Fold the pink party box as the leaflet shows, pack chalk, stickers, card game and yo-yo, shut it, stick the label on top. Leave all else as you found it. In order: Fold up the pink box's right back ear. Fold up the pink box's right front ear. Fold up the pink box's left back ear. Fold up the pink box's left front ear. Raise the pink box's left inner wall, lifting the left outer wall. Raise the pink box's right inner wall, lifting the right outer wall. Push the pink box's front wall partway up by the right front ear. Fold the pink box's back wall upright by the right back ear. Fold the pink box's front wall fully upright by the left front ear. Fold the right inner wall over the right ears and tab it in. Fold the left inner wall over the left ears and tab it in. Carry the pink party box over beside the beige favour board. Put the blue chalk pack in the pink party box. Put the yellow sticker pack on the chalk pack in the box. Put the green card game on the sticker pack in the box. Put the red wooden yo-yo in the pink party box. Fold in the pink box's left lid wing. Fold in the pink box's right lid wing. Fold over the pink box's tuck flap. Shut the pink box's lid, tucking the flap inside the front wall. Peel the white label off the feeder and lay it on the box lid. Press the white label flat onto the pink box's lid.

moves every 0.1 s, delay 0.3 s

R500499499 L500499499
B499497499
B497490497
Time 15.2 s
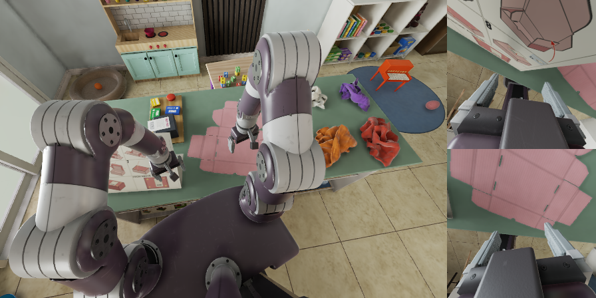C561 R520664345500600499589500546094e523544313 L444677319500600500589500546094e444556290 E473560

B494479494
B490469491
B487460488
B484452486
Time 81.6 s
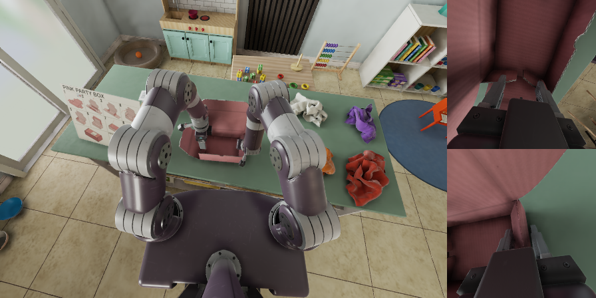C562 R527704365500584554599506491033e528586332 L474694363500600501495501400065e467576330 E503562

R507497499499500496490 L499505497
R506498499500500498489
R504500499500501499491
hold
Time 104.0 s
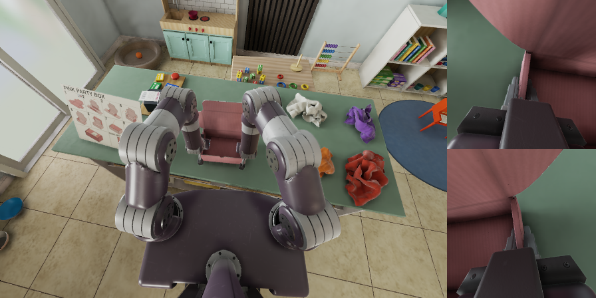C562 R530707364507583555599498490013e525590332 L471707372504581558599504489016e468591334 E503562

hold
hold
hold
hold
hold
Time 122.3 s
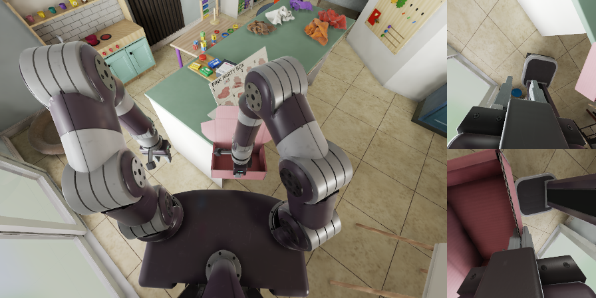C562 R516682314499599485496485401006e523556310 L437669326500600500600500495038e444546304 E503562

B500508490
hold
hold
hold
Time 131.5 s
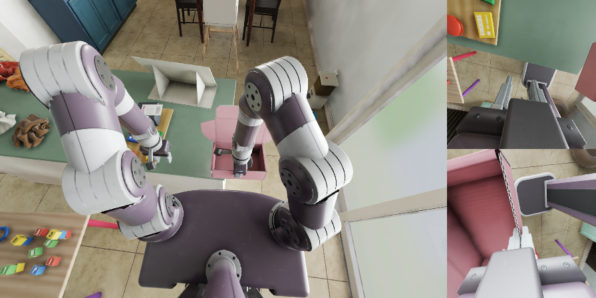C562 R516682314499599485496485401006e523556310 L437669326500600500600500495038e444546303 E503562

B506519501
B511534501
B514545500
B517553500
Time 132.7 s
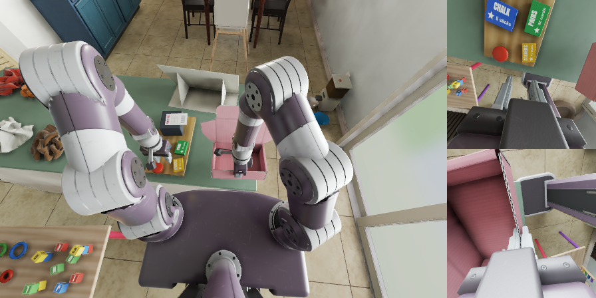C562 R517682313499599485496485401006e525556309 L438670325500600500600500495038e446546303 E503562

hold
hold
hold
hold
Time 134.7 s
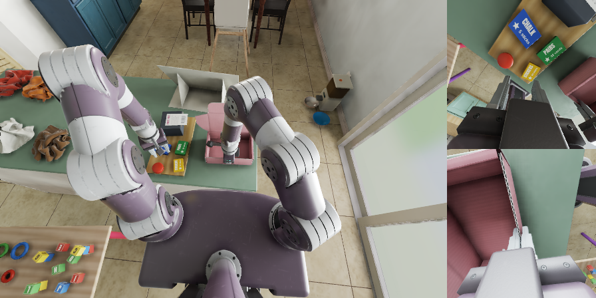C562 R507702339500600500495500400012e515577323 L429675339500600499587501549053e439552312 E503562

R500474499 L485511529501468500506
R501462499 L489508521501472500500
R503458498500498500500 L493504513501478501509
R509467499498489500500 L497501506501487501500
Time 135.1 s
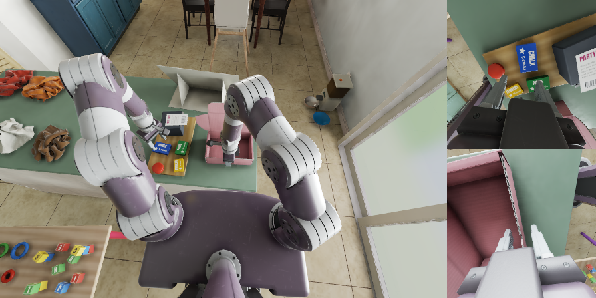C562 R507699339500600500495500400040e515575322 L421682354500600499551501586066e434562321 E503562

R518479501497478500500
R530487502496469501500
R540491503496463501500
R544493504496462502500
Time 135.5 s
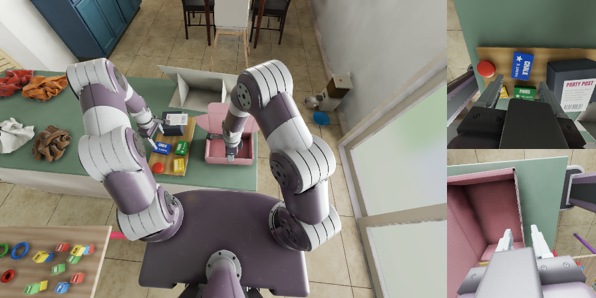C562 R509684339499600499507499400040e520562317 L419684360500600499525501597075e432567326 E503562

R545495503497462502500
R546497504500461503500
R548498504504461504500
R549498504506461504500
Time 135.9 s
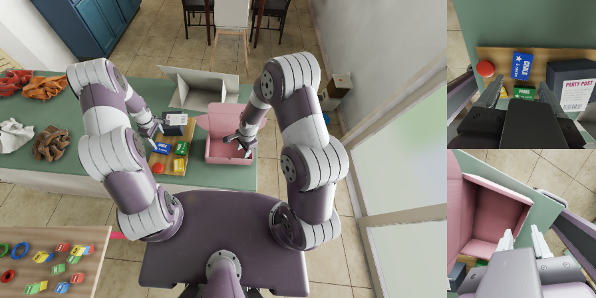C562 R525681341498600493557495418040e531559318 L418684360500600499526501597075e432567325 E503562

R548498504506462503500
R539499503505466502500
R527499503505472502500
R514500501503484501500
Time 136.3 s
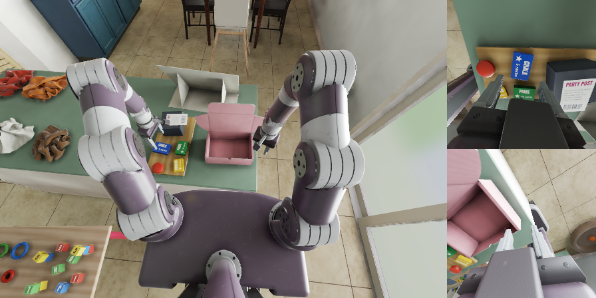C562 R545680342495600496593504462040e546557318 L418684360500600499526501597075e432567325 E503562

hold
R501500499501499499500
hold
hold
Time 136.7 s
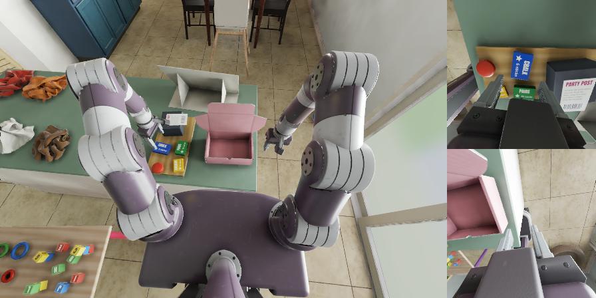C562 R554680344492600500600508495040e555558317 L418684360500600499526501597075e431567325 E503562

L499517500
R500499499 L498535500500499500503
L498540500
L499534500501499500500
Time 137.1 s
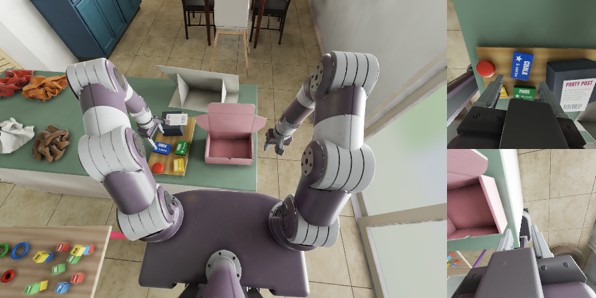C562 R555680344493600500600507495040e555558317 L418684360500600500526500597075e432567325 E503562

L500528499
L500522498
L500516499
L501512499
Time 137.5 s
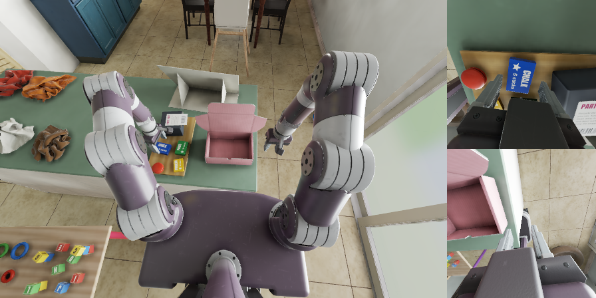C562 R555680343493600500600507495040e555557317 L418701360500600499524501597078e429579331 E503562

L501506499
hold
hold
hold
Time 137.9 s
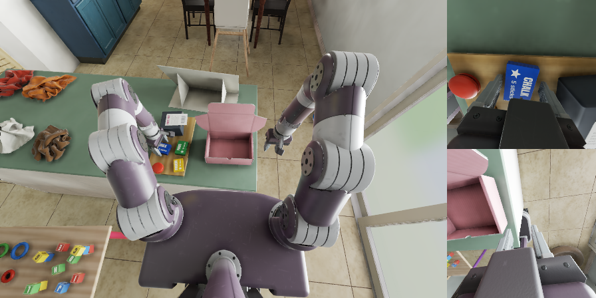C562 R555680343493600500600507495040e555557317 L417708360500600500524500597078e428586333 E503562

L500499499500500500497
L500499499500500500496
hold
L501499499500500500497
hold
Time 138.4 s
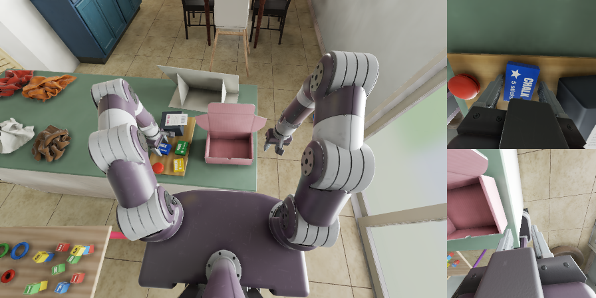C562 R555680343493600500600507495040e555557317 L417708360500600500524500597074e428586333 E503562

L500499499500500500497
hold
L500499499500500500497
hold
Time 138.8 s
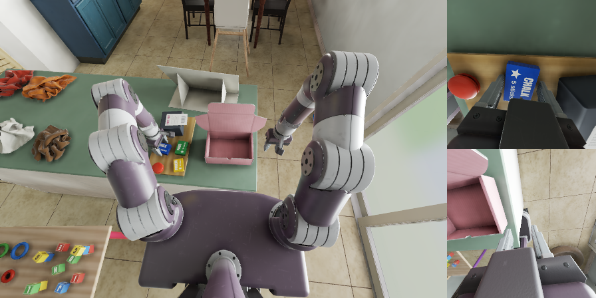C562 R555680343493600500600507495040e555557317 L417708360500600500524500597068e428586333 E503562

L501499499500500500497
hold
L500499500500500500497
hold
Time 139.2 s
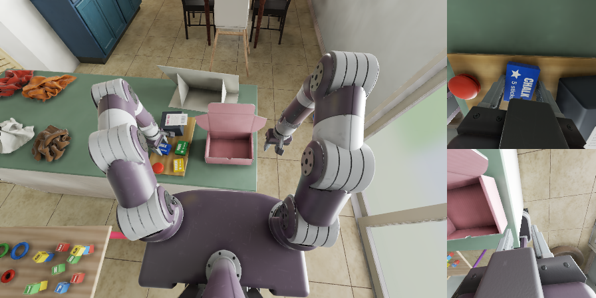C562 R555680343493600500600507495040e555557317 L417708360500600499524501597062e428586333 E503562

L500499499501500500497
L501499499
hold
hold
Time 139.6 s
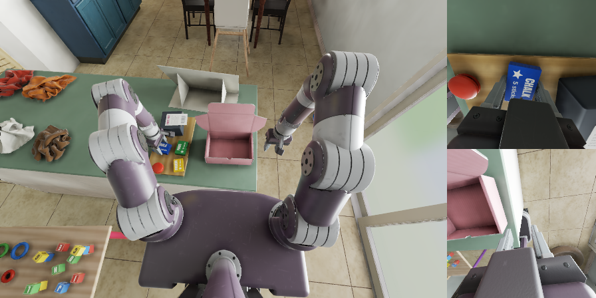C562 R555680343493600500600507495040e555557317 L417708360500600499524501597058e428587333 E503562

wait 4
L500488499
L501474499500501501500
L502460499500506501500
L505452499500511500500
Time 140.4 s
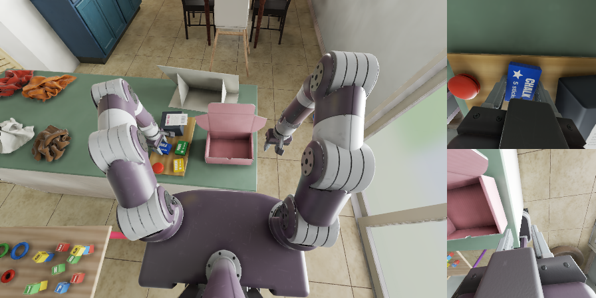C562 R555680343493600500600507495040e555557317 L417708360500600500524500597058e428586333 E503562

L508453499500513500500
L512461498499514500500
L520476498499518500500
L530489497500522499500
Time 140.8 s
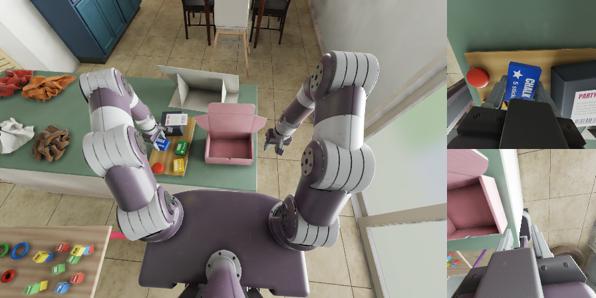C562 R555680343493600500600507495040e555557317 L418693360499600500533500595058e431574328 E503562

L544495495500526499500
L556496494500529500500
L567497492500532500500
L573498493500534500500
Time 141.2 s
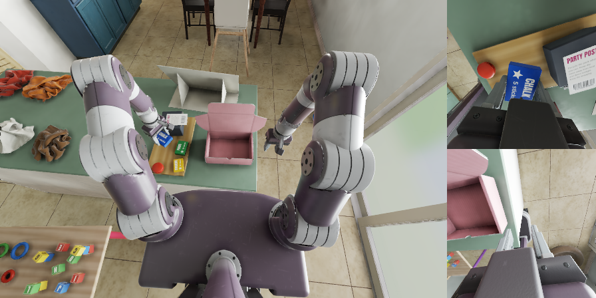C562 R555680344493600500600507495040e555558317 L427682359500600500556500583058e437564325 E503562

L576498495499534499500
L576498496499534499500
L571498500500534499500
L566500505500530499500
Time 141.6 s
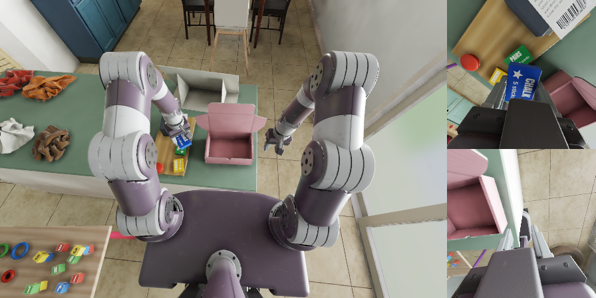C562 R555680344493600500600507495040e555557317 L454681357499600501588501548058e454561324 E503562

L559511508500518499500
L549523509
L530535507500501498500
L512543503
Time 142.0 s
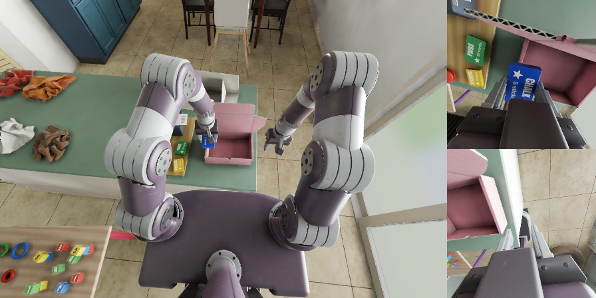C562 R554680344493600500600507495040e555557317 L484681357498600500600502502058e473563323 E503562

L503544501
L500539500
L500528500
L499517500
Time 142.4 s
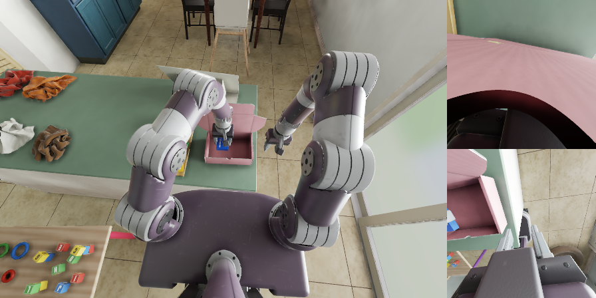C562 R554680343493600500600507495040e554557317 L498695360499600499600501496058e483577328 E503562

L499510500
L499506500
L500503500
hold
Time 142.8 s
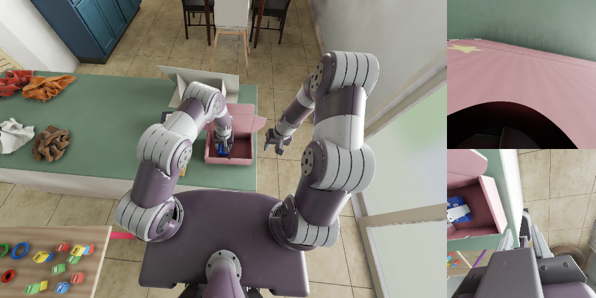C562 R554680343493600500600507495040e555557317 L498708360500600500600500496058e485588331 E503562

hold
L499497499500500500513
L499485499
L499471499
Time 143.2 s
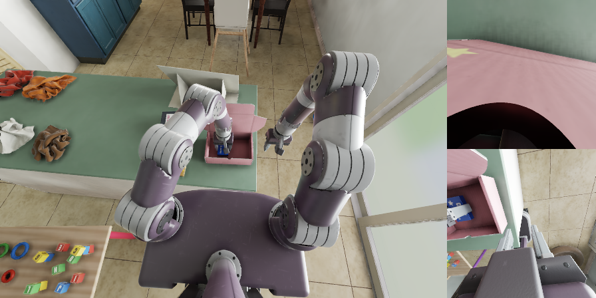C562 R554680343493600500600507495040e555557317 L498710360500600500600500496058e485590332 E503562

L499461498
L498457497
L497460496
L493468495
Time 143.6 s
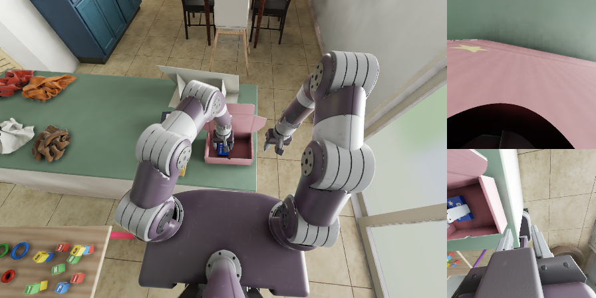C562 R554680343493600500600507495040e555557317 L498704360500600500600500496071e484585330 E503562

L479480489500498500500
L462490482500495500500
L439495473499493500500
L420497466499493500500
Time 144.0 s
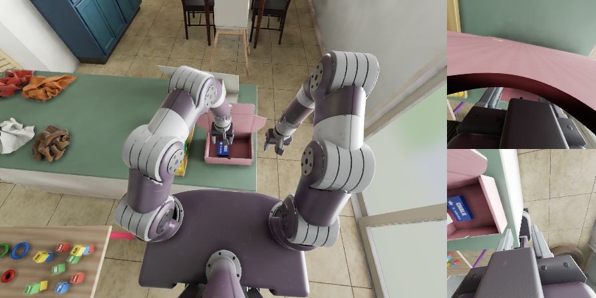C562 R554680344493600500600507495040e555557317 L497687359500600500600500496071e481571325 E503562

L411498462500492501500
L414498462500492501500
L432498469499493501500
L454499479499494501500
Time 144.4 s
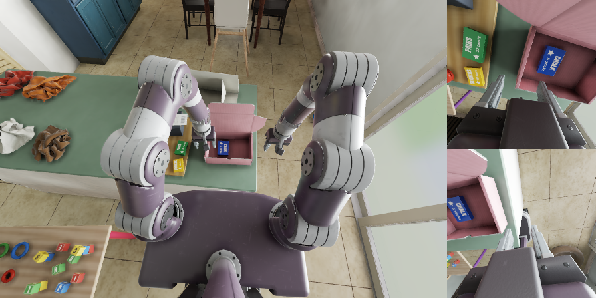C562 R554680343493600500600507495040e555557317 L473684349501600500600499505071e466562322 E503562

L476500489
L492499496
L498499499
hold
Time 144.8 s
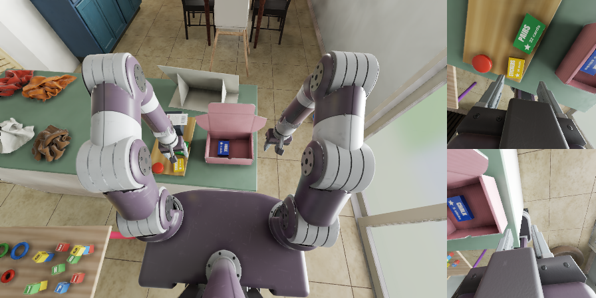C562 R555679344493600500600507495040e555558318 L444684337501600500599499515071e447559318 E503562

hold
hold
hold
hold
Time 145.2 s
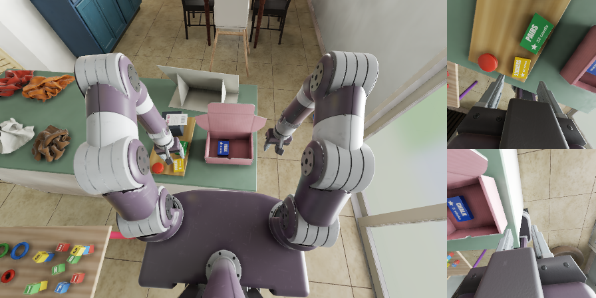C562 R555680344493600500600507495040e555558317 L442684336500600500599500516071e445559318 E503562

L500500500
hold
hold
hold
L500518499
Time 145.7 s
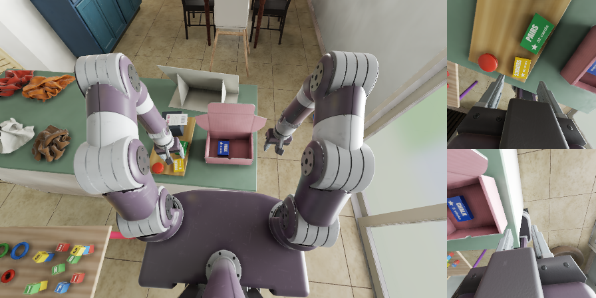C562 R555680344493600500600507495040e555558317 L442684336500600500599500516071e445559318 E503562

L501536500
L501539500
L501533500
Re500500501 L501527499e501527504
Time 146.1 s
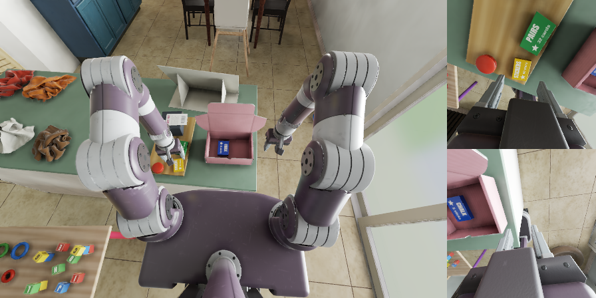C562 R555680344493600500600507495040e555557318 L442689336500600500599500516071e445561320 E503562

Re500500502 L500522499e502523498
Re500500503 L500516499501501501500e501518498
Re500500503 L500511499e501512500
L500506499e501506502
